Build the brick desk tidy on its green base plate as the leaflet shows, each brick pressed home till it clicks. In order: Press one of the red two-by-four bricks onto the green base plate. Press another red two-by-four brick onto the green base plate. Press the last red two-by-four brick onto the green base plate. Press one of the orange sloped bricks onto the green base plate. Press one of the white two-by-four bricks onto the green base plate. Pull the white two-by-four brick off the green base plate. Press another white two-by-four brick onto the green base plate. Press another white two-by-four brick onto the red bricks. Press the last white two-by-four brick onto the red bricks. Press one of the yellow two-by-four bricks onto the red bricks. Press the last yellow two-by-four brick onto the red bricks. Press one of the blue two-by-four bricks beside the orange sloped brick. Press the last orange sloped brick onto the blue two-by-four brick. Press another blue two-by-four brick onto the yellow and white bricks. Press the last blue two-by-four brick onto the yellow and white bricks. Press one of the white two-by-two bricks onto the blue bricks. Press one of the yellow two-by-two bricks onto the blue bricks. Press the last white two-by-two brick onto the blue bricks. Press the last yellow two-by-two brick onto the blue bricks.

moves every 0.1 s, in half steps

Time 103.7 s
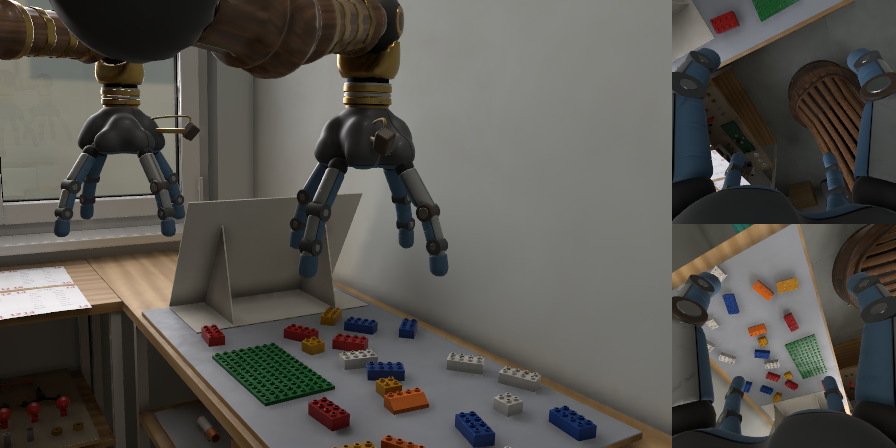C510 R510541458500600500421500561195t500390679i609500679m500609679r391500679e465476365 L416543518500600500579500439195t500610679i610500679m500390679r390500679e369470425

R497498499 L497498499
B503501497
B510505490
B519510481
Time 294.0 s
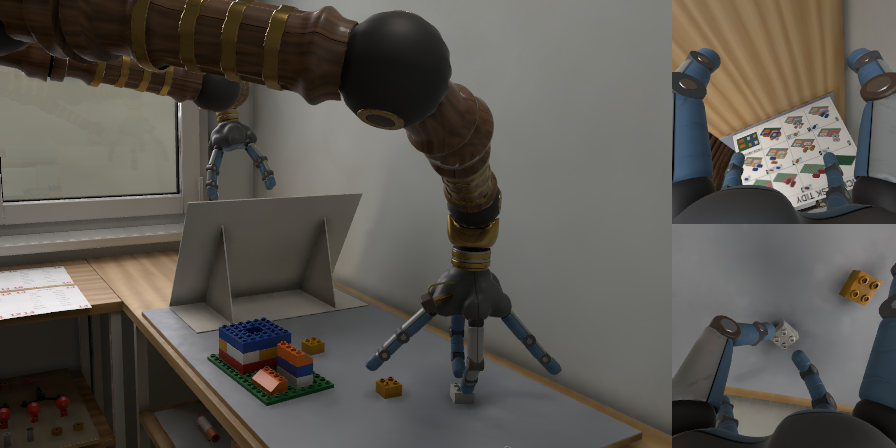C510 R555602498500600500499500600040t500470679i646500657m500530678r355500659e512488412 L441551690520597486560499580195t500610679i610500679m500390679r390500679e438486596

R496522501499494498500
R497512499t500504500m500497500
R499502498t500505500m500491500
Rt500505500m500496500
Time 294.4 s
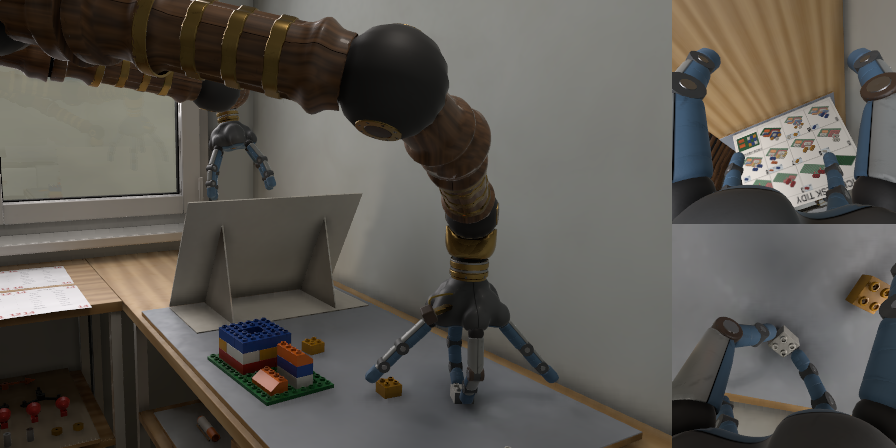C510 R555605498500600500496500600034t500473679i646500657m500527679r355500659e512490413 L441551690520597486560500580195t500610679i610500679m500390679r390500679e438486596

R497494499t500505500m500495500
R497488499m500497499
R496468501500502500500t500510494i496500503m500482491r501500501e503484503
R487444507500504500500t500519488i493500506m500469481r505500504e507464502
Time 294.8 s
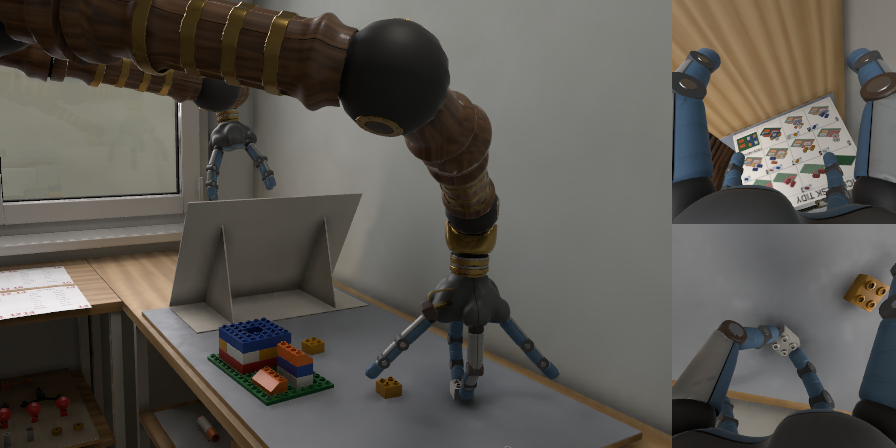C510 R554602499500600500497500600027t500477679i645500658m500524679r356500659e512488412 L441551690520597486560500580195t500610679i610500679m500390679r390500679e438486596

R464420517500512500500t500522485i492500506m500466477r509500507e506456498
R439412530500520500500t500523486i492500506m500466477r508500507e505452496
R415422543500526500500t500523485i492500506m500464475r508500506e507460513
R399438551499532503500t500523485i492500505r508500506e507470519
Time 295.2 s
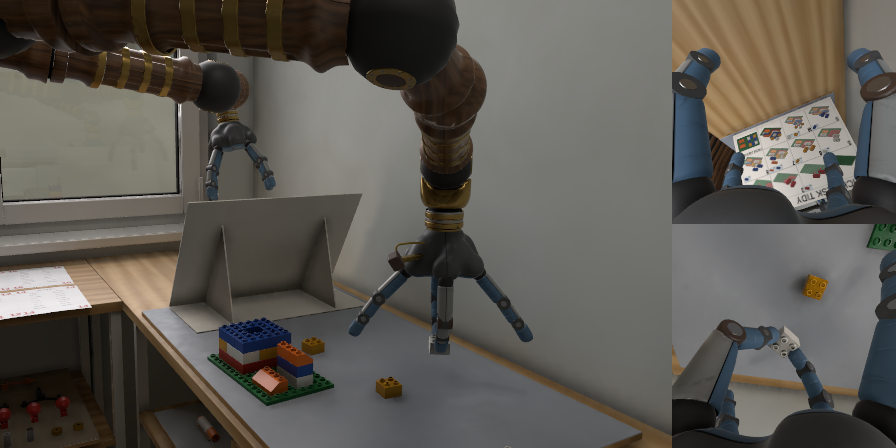C510 R542585504501600500511500599025t500478677i635500666m499522678r365500667e513477411 L441551690520597485560500580195t500610679i610500679m500390679r390500679e438486596

R393450557501536502500i492500505r508500505e508482535
R387468559501538502500i492500505m501464475r506500504e508496542
R387474559501538502500i492500505r504500503e509498550
R383486559499538503500i491500505r505500503e509508556
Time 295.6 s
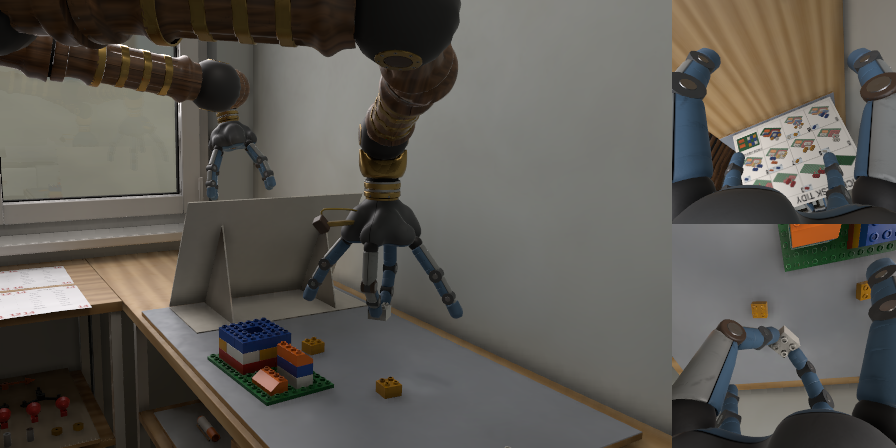C510 R518577517501600500539499592025t500478677i625500672m500522678r373500672e514473418 L441551690520597485560500580195t500610679i610500679m500390679r390500679e438486596

R383490560501538502500i492500504r502500501e508512565
R383496560501538502500i494500503r499500499e506518572
R385500558501538502500i496500502r500500499e503526580
R385502558501538502500i497500501r502500501e500530583
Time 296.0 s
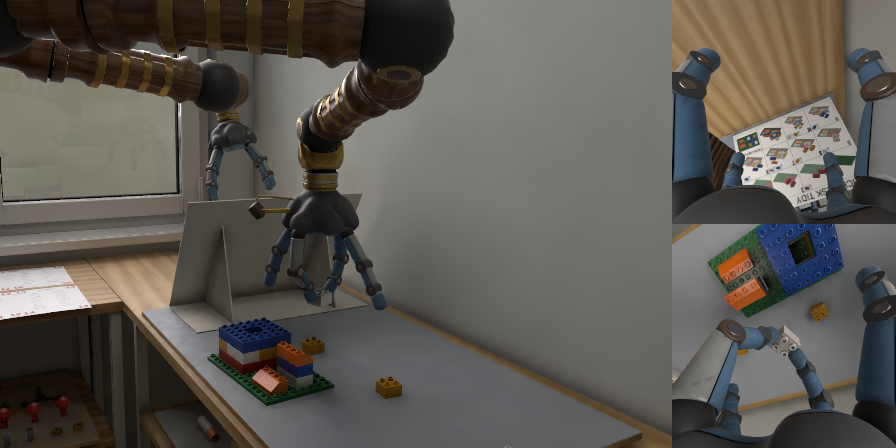C510 R493576531501600500564500577025t500478677i617500676m500522678r375500673e516476433 L441551690520597485560499580195t500610679i610500679m500390679r390500679e438486596

R387508557501538502500r504500502e495538587
R397516551501534502500r505500503e491542582
R426528537500524500500e490538563
R456534520502514499500
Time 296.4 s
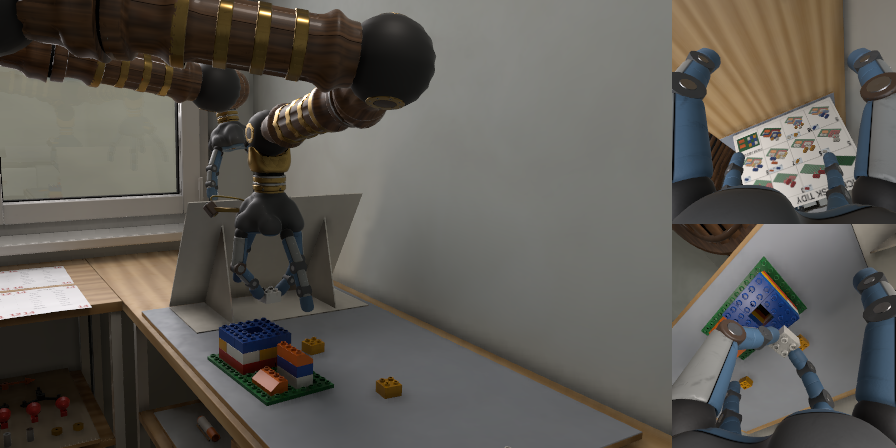C510 R472580542501600499581500558025t500478677i615500677m500522678r380500676e514483451 L441551690520597485560500580195t500610679i610500679m500390679r390500679e438486596

R481520507503506501500
hold
hold
hold
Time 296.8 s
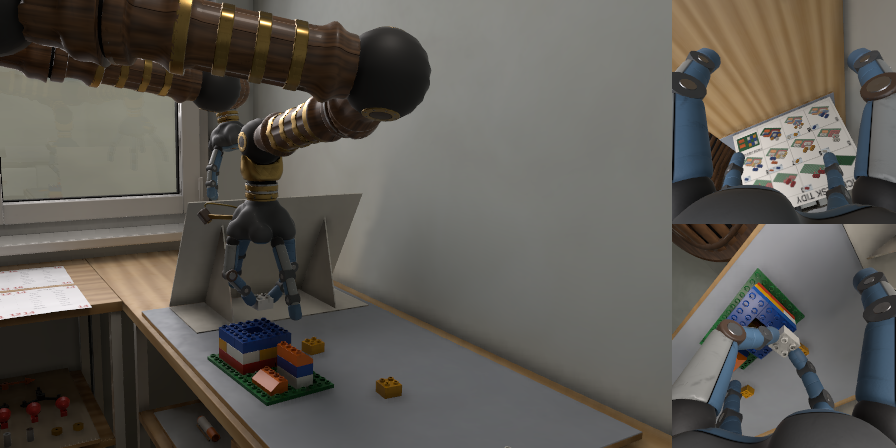C510 R469582543500600500583500556025t500478677i615500677m500522678r381500676e514486452 L441551690520597485560500580195t500610679i610500679m500390679r390500679e438486596

hold
hold
Rm499463474r500500499
R501498496
Rt500523486r501500500
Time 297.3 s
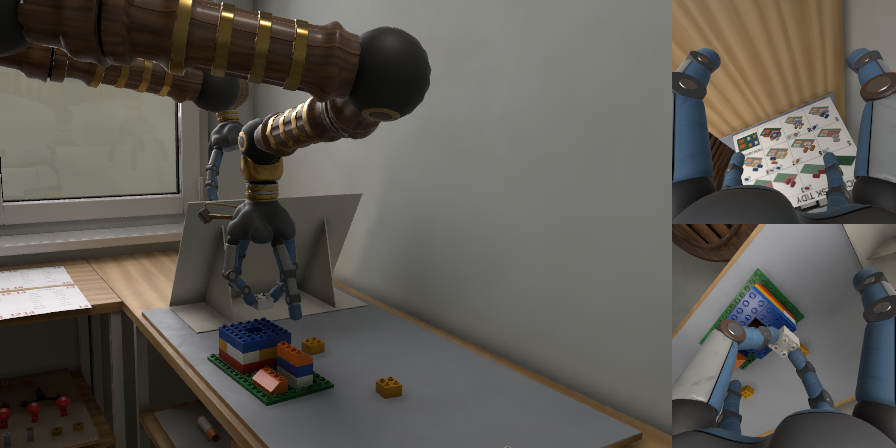C510 R470582543500600500583500556025t500478677i615500677m499522678r382500676e514486452 L441551690520597485560500580195t500610679i610500679m500390679r390500679e438486596

Rm501463474r503500501
hold
R499500498
R495508498
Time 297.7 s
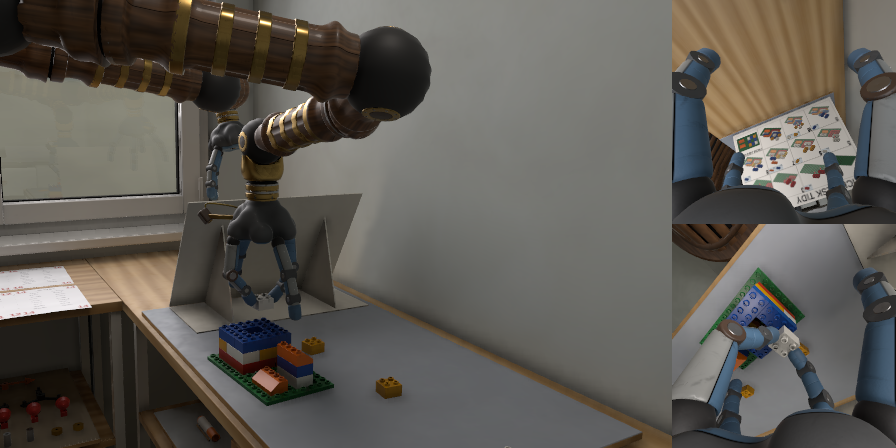C510 R470582543500600500583500556025t500478677i615500677m500522678r384500677e514486452 L441551690520597485560500580195t500610679i610500679m500390679r390500679e438486596

R491520499500498500500
R493526498
R497526497500498500500
R503516497
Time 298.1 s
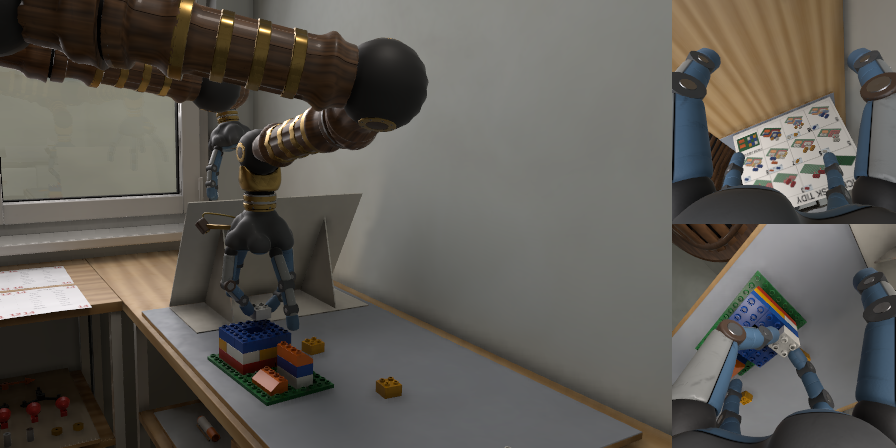C510 R469588543500600500582500557025t500478677i615500677m500522678r384500677e513489453 L441551690520597485560500580195t500610679i610500679m500390679r390500679e438486596

R505508496
R502502499
R498500501
R497502499
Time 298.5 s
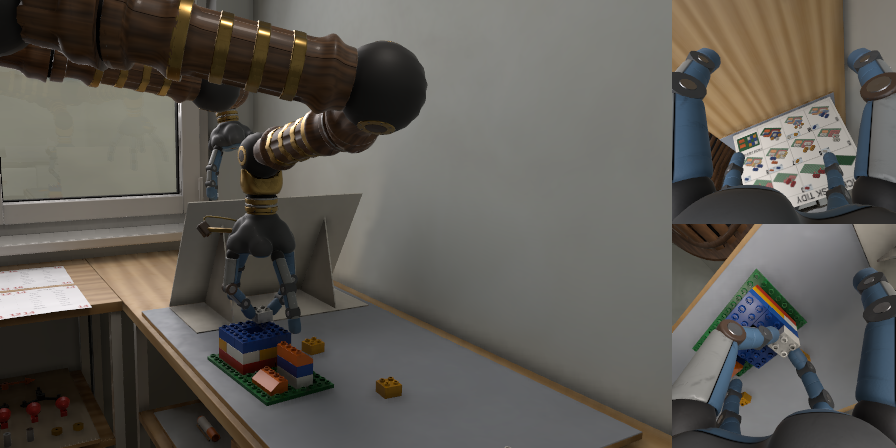C510 R469588543500600500582500558025t500478677i615500677m500522678r384500677e513490453 L441551690520597485560499580195t500610679i610500679m500390679r390500679e438486596

R497506497
R497516497e498506505
R499526496e498508505
R499528496t500524485m500465476e497514503
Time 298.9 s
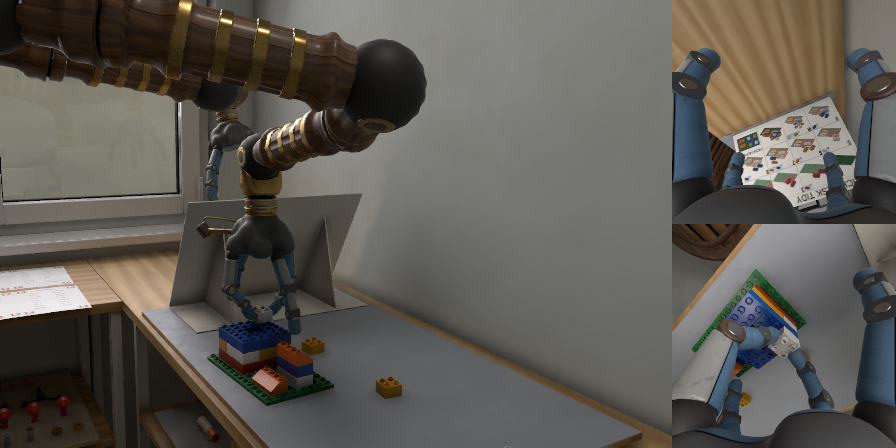C510 R469589543500600500582500558024t500478677i615500677m500522677r384500677e513489453 L441551690520597486560499580195t500610679i610500679m500390679r390500679e438486596

hold
R499526496
hold
hold
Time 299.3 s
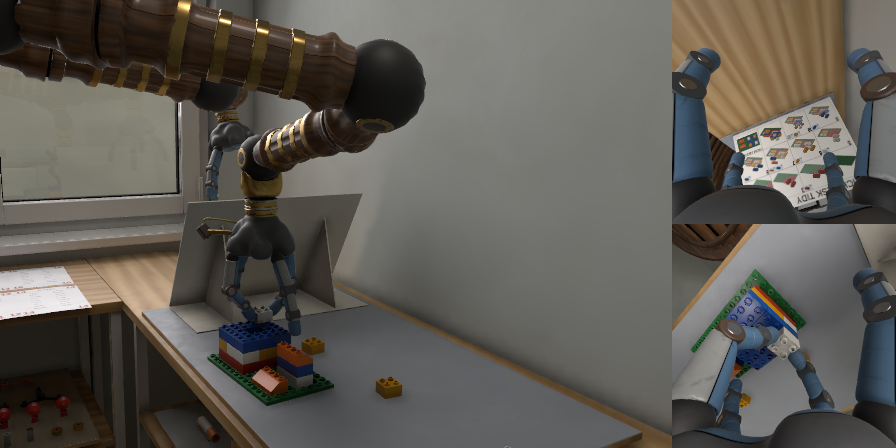C510 R469589543500600500582500558024t500478677i615500677m499521676r384500677e513490453 L441551690520597485560499580195t500610679i610500679m500390679r390500679e438486597

R499516496
R499504496
R501502496500502500500
R502502495
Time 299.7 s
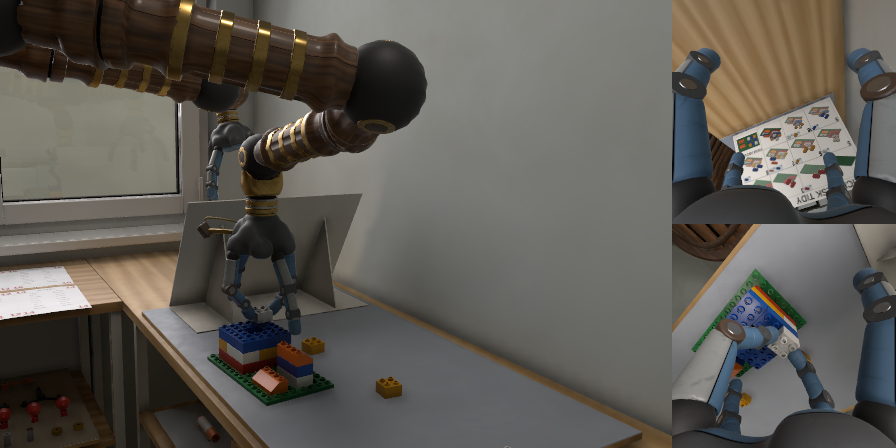C510 R469589543500600500582500557024t500477677i615500677m500521676r384500677e513490453 L441551690520597485560500580195t500610679i610500679m500390679r390500679e438486597

R502502495500502500500
R502502495
R501506497
R499510498
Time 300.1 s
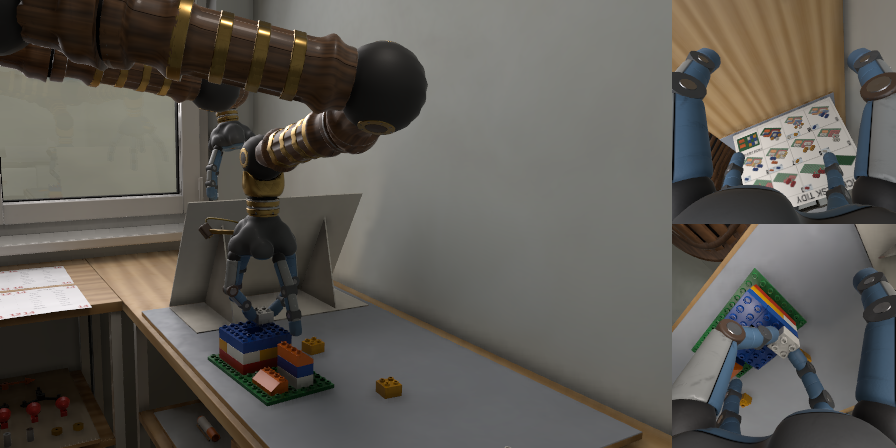C510 R470589543500600500582500557024t500477677i615500677m500521676r384500677e513490452 L441551690520597485560499580195t500610679i610500679m500390679r390500679e438486596

R497518497
R497526497
R497524497
hold
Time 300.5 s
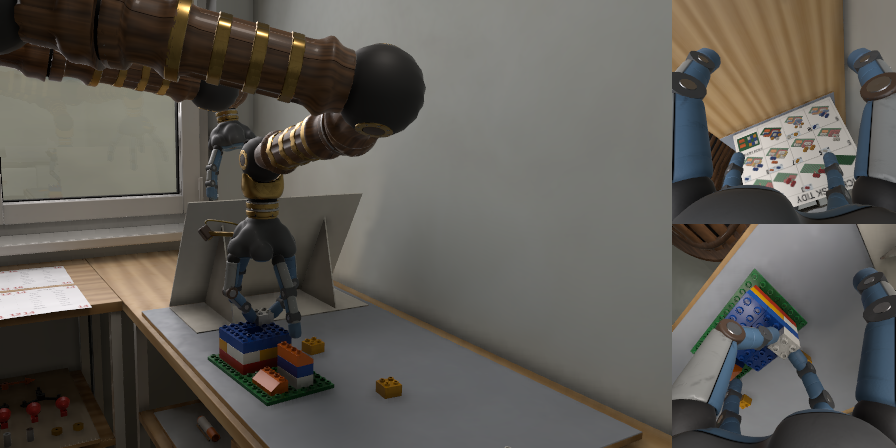C510 R470590543500600500582500557024t500478677i615500677m499522676r384500677e513491452 L441551690520597485560499580195t500610679i610500679m500390679r390500679e438486596

hold
R499514496t500516491m500476486
R499506496t500504498m500494497
R497502497t500499500m500501500
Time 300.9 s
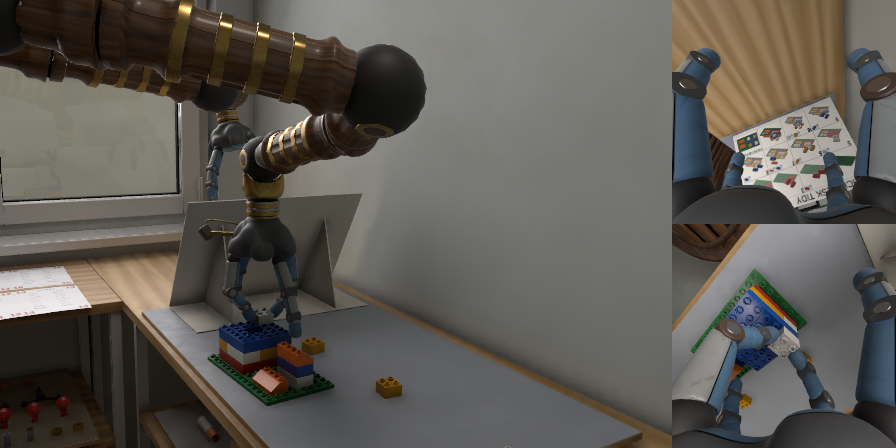C510 R470590543500600500582500557026t500477677i615500677m499523676r384500677e513491452 L441551690520597485560500580195t500610679i610500679m500390679r390500679e438486597

R497496497m500501500
R497480497t500499499m500501500e503486501
R502464499t500498500m500501500e504474501
R522456503t500495500i509500496m500505500r491500496
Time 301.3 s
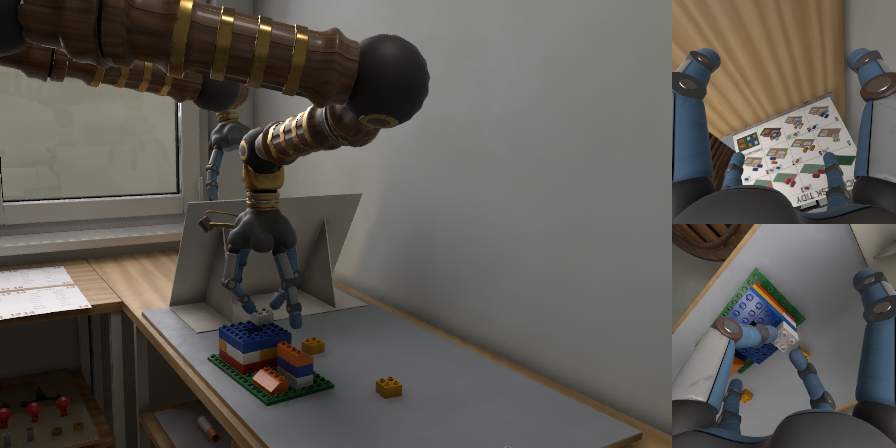C510 R470585543500600500582500557030t500475677i615500677m499525677r384500677e513488452 L441551690520597485560500580195t500610679i610500679m500390679r390500679e438486596

R548462509500498500500t500497501i519500490m500503501r483500491
R573490514500496500500t500498502i520500488m500503502r483500490
R587522518500496500500i518500488r484500489e501504496
R577552515t500499501i513500490m501501501r486500489e496522506
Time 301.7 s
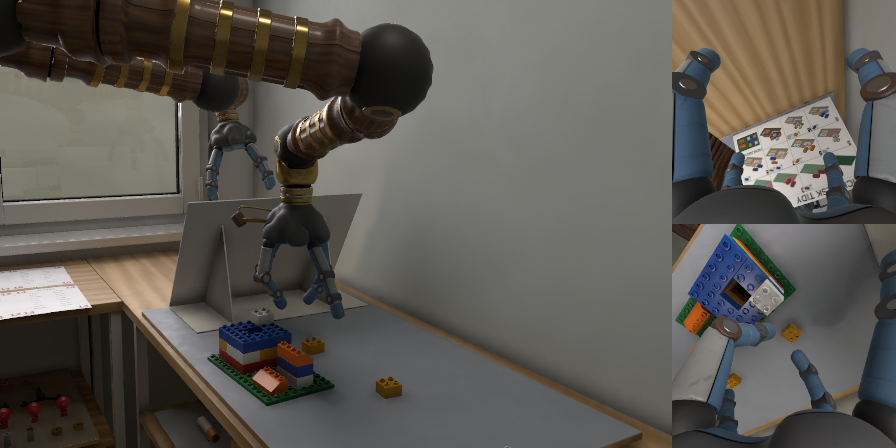C510 R487586547500600500581500559038t500471679i639500663m499529679r364500665e514485450 L441551690520597485560500580195t500610679i610500679m500390679r390500679e438486596

R555570510t500499500i509500493r489500492e493538509
R529568503501498497500i505500496m500501500r493500495e491538512
R511552500
R502528499i501500499
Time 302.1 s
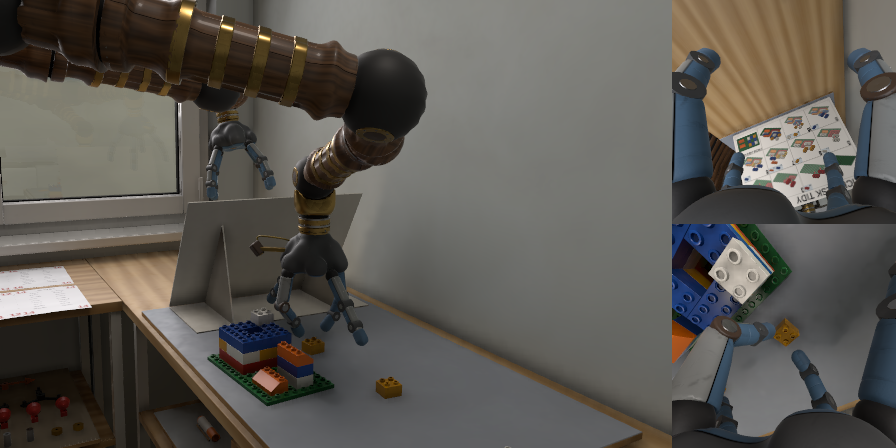C510 R493599548500600500580500559039t500471679i646500658m500530679r354500658e513492452 L441551690520597485560499580195t500610679i610500679m500390679r390500679e438486596

hold
hold
Ri502500498r500500499
R499502498
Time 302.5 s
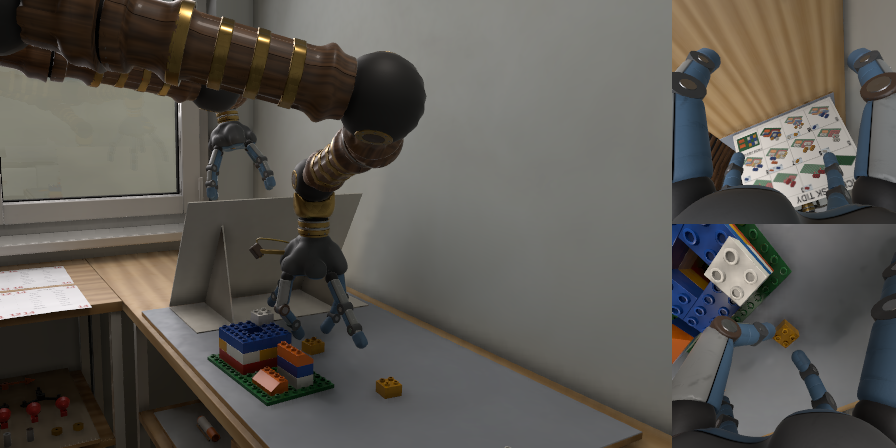C510 R493599548500600500580500559039t500471679i644500660m500530679r356500659e512493452 L441551690520597485560500580195t500610679i610500679m500390679r390500679e438486596

R499516498500496500500r498500498
R499530498500492500500r497500497
R499528498500494500500r497500497
R499516498t500503500i502500498m500498500r497500497
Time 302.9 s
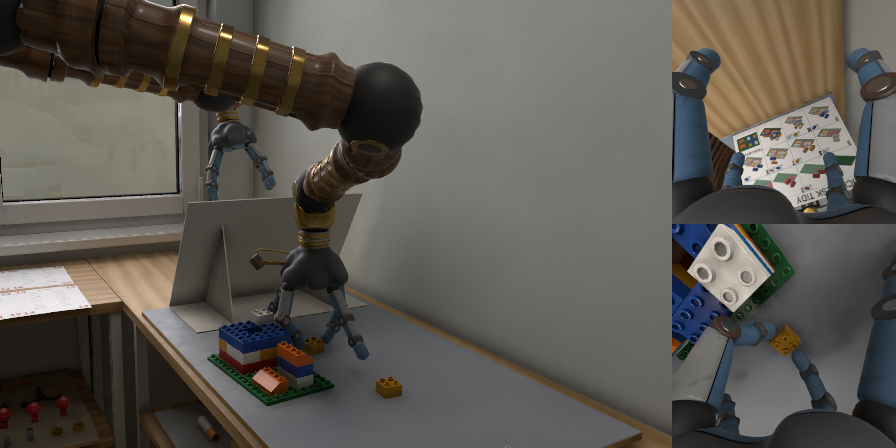C510 R493605548500600500578500562039t500471679i644500660m500530679r359500662e512496452 L441551690520597485560500580195t500610679i610500679m500390679r390500679e438486596

Rt500505500m500496500r496500496
R497500499m500496500
R497496499t500505500m500495500
R497492499t500504500m500495500
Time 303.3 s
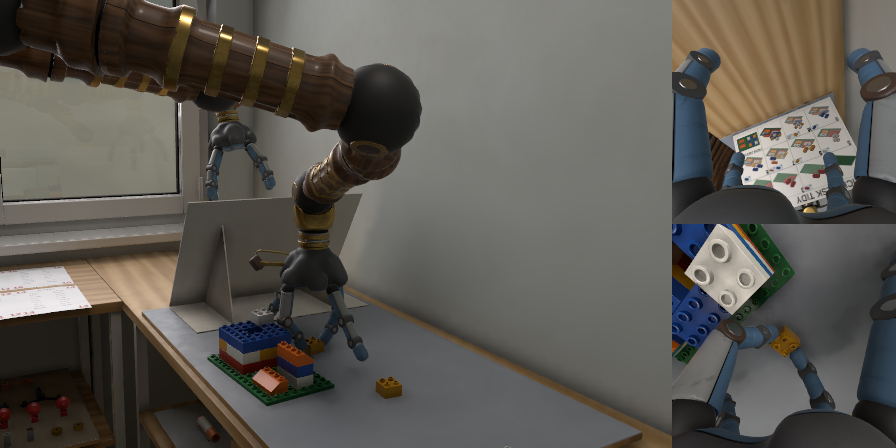C510 R493605548500600500578500563030t500476679i643500661m500526679r359500662e511496453 L441551690520597485560500580195t500610679i610500679m500390679r390500679e438486596

R499476498t500501500m500495500e503486503
R499456496t500509495i502500499m500486493r497500497e507474495
R495428491t500518489i498500502m500473483r501500500e509462490
R487408481500502500500t500521487i493500505m500471480r504500503e512454479
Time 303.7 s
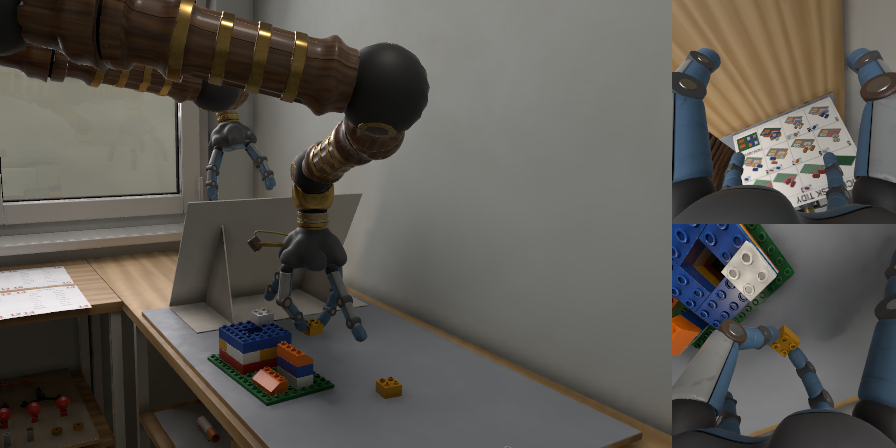C510 R492593547501600500578499562025t500478678i642500661m500523678r363500665e513491451 L441551690520597485560500580195t500610679i610500679m500390679r390500679e438486596

R476402468500504500500t500520489i492500506m500473483r505500504e513446470
R462410452499506503500t500522487i492500506m500470481r504500503e511450460
R449442433499508503500t500524486i492500505m500467479r503500502e507468453
R441482423498508501500i492500505
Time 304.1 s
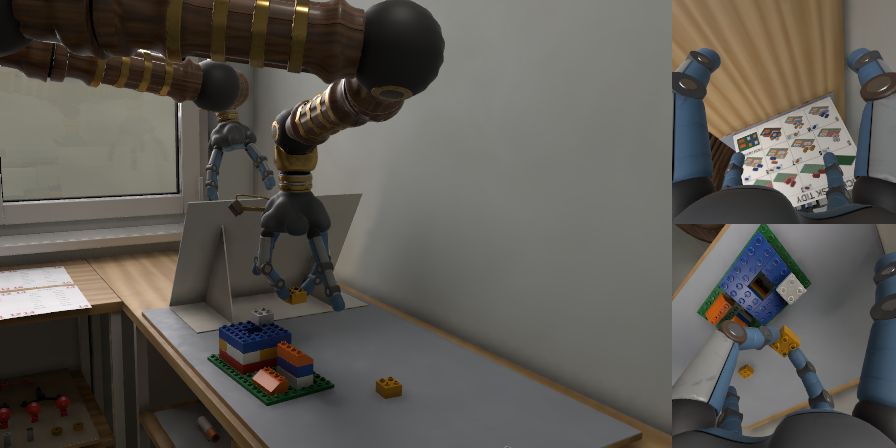C510 R483577536501600500581499558025t500478678i631500669m500523678r371500671e515480441 L441551690520597485560500580195t500610679i610500679m500390679r390500679e438486596

R454516442498506501500i492500505r501500501
R474534469499504503500i492500505
R489528487t500523486i491500505m501468479
R497510497500500500500
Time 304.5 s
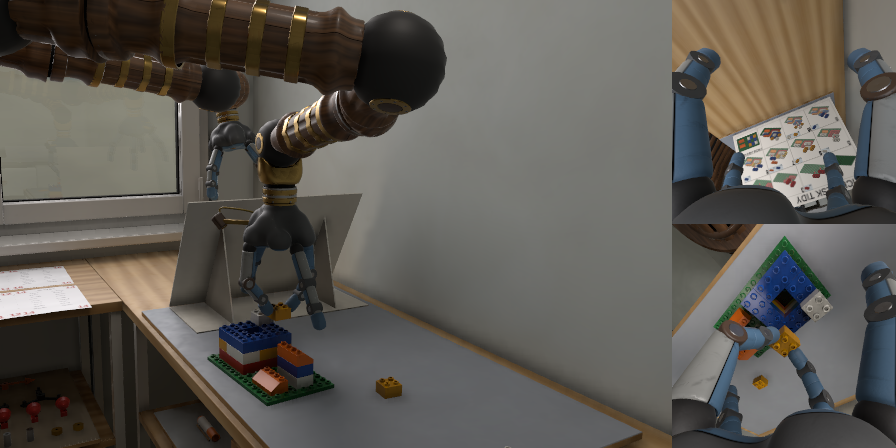C510 R478582529500600500583500556025t500478678i621500675m500523678r371500671e515484436 L441551690520597485560500580195t500610679i610500679m500390679r390500679e438486596

Rt500522487i495500502m501468480
Ri496500502m500468480
hold
hold
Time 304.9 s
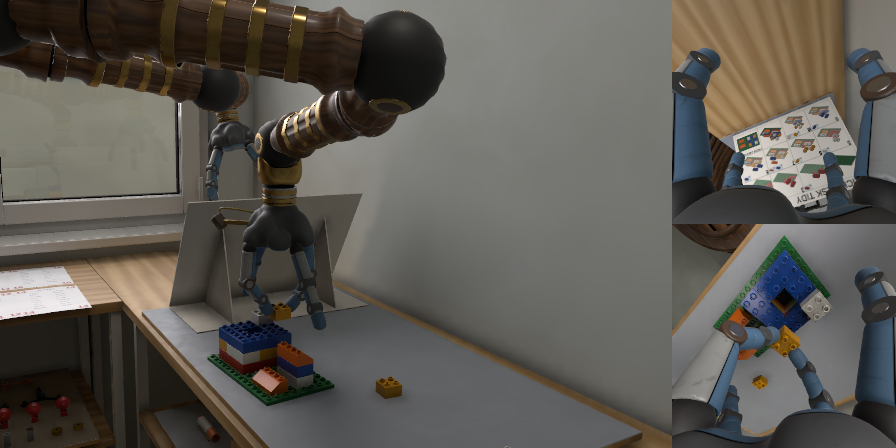C510 R478582530500600500582500557025t500478678i617500677m500523678r371500671e515484436 L441551690520597485560499580195t500610679i610500679m500390679r390500679e438486596

R497510497500502500500
R495522498
R497526497500502500500e498512507
R501524496
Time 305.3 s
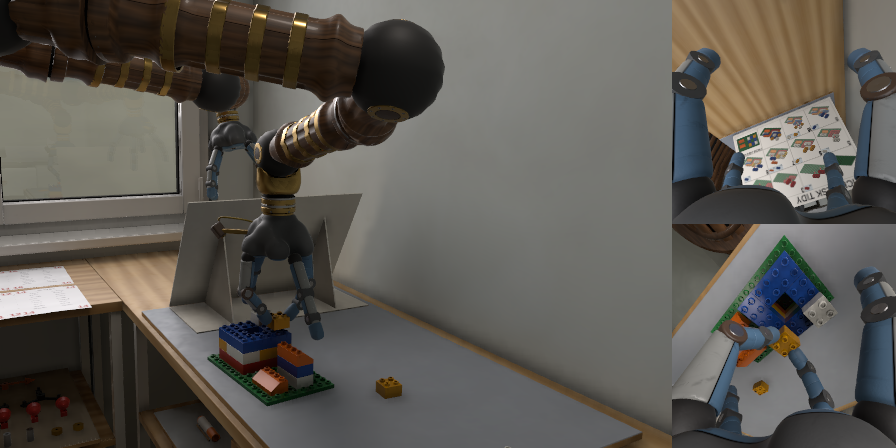C510 R478587529500600500583500555025t500478678i617500677m500523678r371500671e515486437 L441551690520597485560500580195t500610679i610500679m500390679r390500679e438486596

R503514497
R503504497
R502500499
R499500503
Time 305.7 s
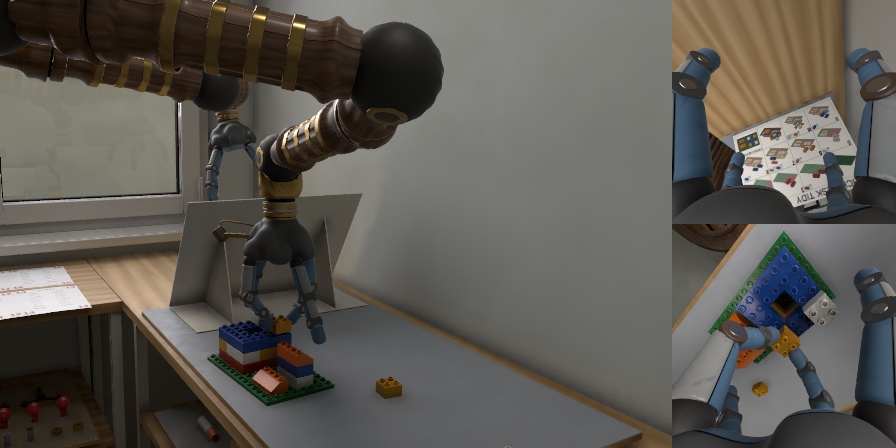C510 R479588529500600500583500555025t500478678i616500677m500523678r371500671e515487436 L441551690520597485560499580195t500610679i610500679m500390679r390500679e438486596

R496504499
R496508495
R496518495
R497526497
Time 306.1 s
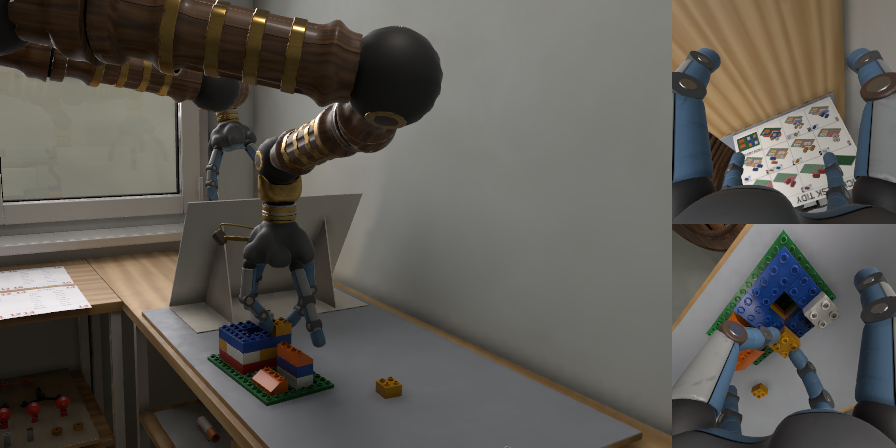C510 R478590529500600500583500555024t500479678i616500677m500523678r371500671e515488437 L441551690520597485560499580195t500610679i610500679m500390679r390500679e438486596

R497522497
R499520496t500523486i499500500m500466478
Rt500524485m500464476
Rt500525485m500463476
Rt500519489m500471483
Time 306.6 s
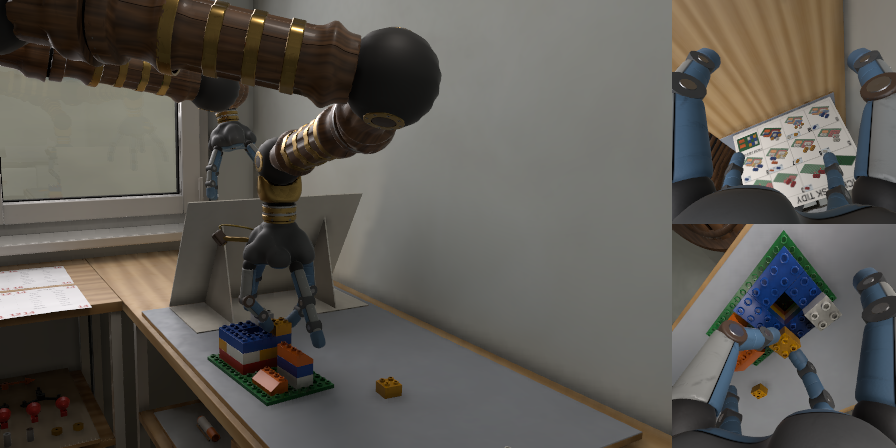C510 R478590529500600500583500555024t500479677i615500677m500523677r371500671e514488436 L441551690520597485560500580195t500610679i610500679m500390679r390500679e438486597

R499512496t500507497m500489496
R499504498t500499500m500500501
R499502498t500499500m500501500
R497496497t500499499m500501499
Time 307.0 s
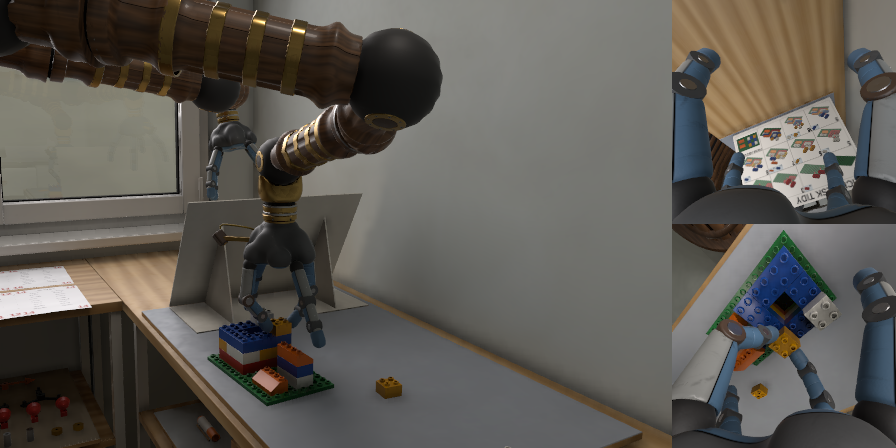C510 R478590529500600500583500555029t500477678i615500677m500525678r371500671e514488436 L441551690520597485560500580195t500610679i610500679m500390679r390500679e438486597

R499476496t500498499m500502499
R504456492t500495500i506500497m500504500r497500498e504470494
R523448470500498500500t500494501i518500490r491500493e505458466
R548452449500496500500t500496501i520500488m500502501r488500491e503456435
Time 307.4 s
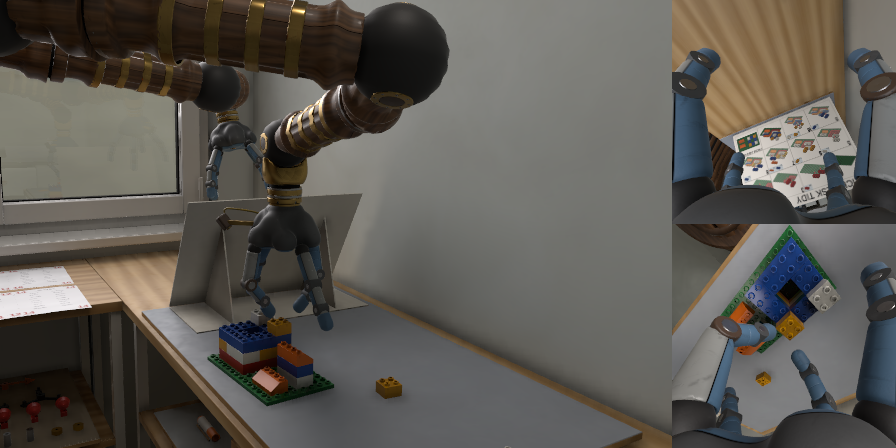C510 R482581525500600500583500556038t500471678i626500671m500529678r367500668e515482433 L441551690520597485560500580195t500610679i610500679m500390679r390500679e438486596

R568470429500494500500i520500487m500501501e496466412
R579490417500492500500i514500490e490474406
R582500414500492500500i509500493r495500496e485480404
R582502414500494500500i505500496r495500495e481482409
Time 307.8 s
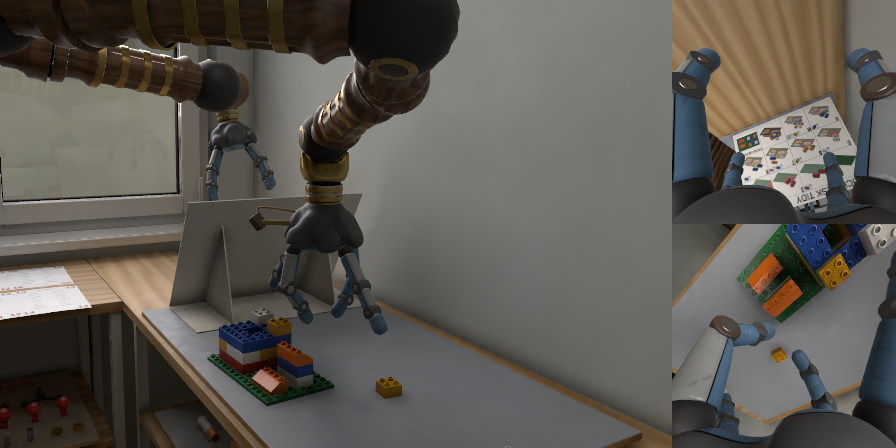C510 R500578507500600501579500561039t500471678i644500660m500530679r358500661e513475411 L441551690520597485560500580195t500610679i610500679m500390679r390500679e438486596

R582502414498494501500e479484423
R583502416498494501500r496500496e477486430
R583502416499494498500r497500497e475486430
R580506414499492498500r497500497e474490439
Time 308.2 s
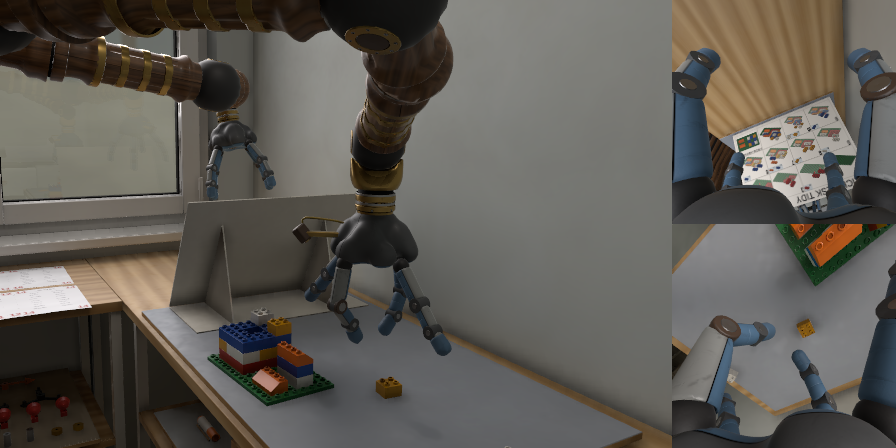C510 R518580488500600500576500565039t500471678i646500658m500530679r359500662e507471393 L441551690520597485560500580195t500610679i610500679m500390679r390500679e438486597

R580508414499492498500e477496447
R583508416499494498500r497500497e477494453
R579516417500494500500r497500497e481504464
R579516419499494498500r497500497
